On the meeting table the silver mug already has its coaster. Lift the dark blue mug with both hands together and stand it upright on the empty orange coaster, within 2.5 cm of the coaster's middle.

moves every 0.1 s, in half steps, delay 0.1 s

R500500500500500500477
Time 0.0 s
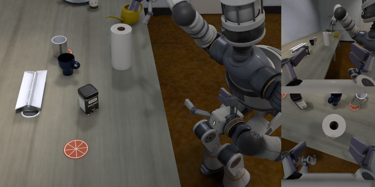C541 R499689591461590481459502591120e541657541 L552686457457507590590508542120e642698412

R485494493500504500500
R461488483500512500500
R434482473499520502500
R415480466500526504500
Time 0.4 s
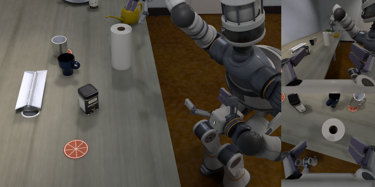C541 R493687589461590483465502594112e540658540 L552686457457507590590508542120e642698412

R405482460500530504500
R402488458500530504500
R399494458500530504500
R397498457500530504500
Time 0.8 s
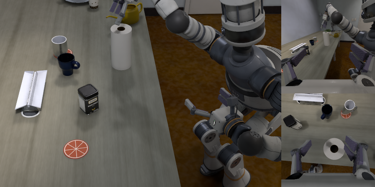C541 R472683581457590493486501599097e535664539 L552686457457507590590508542120e642698412

R400508457501532506500
R402520458500532507500
R408538462500532507500
R415556466499532506500
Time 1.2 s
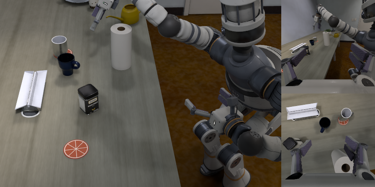C541 R451686571455589504510500600097e528670541 L552686457457507590590508542120e642698412

R425572470500532504500
R434584473501532506500
R443588479501528506500
R449588487500526504500
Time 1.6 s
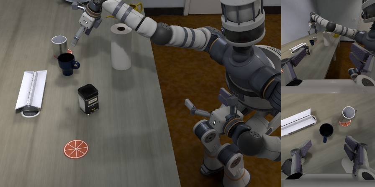C541 R435703565456588516534499594097e521680543 L552686457457507590590508542120e642698412

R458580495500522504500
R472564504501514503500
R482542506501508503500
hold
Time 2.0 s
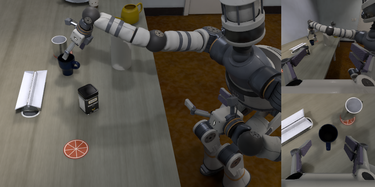C541 R428719565458588523547500588097e516690545 L552686457457507590590508542120e642698412

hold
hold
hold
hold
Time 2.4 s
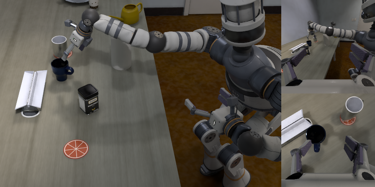C541 R427720565457587523547500588097e516691545 L552686457457507590590508542120e642698412

R500500500500498500500
R498502492502492501500
R494502482502486504500
R491502476501482506500
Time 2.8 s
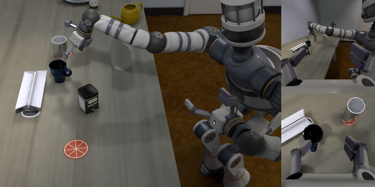C541 R427720564456587522543500590097e516691544 L552686458457507590590508542120e642698412

R490500470501478506500
R490500470503476507500
R492500471502478508500
R493502477501482506500
